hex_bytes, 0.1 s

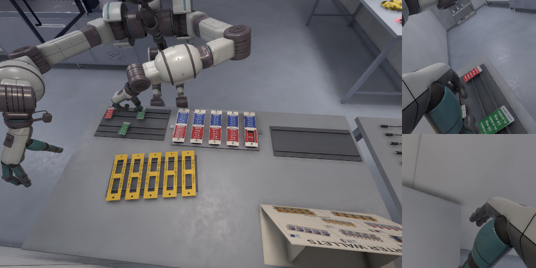R -595 603 289, 0 100 1, -44 0 -90, 119, tips 21 -14 152, 30 130 154, 6 130 154. L -373 690 622, 1 100 0, 100 -1 -4, 22, tips 24 -28 134, 25 -88 135, 9 -55 93. Base. Camera 761, -2 82 57, 100 3 0

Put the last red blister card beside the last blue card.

8008008008008008000008008008008008008008008008008466AE803800800800CED800800800800800800800800800800800800
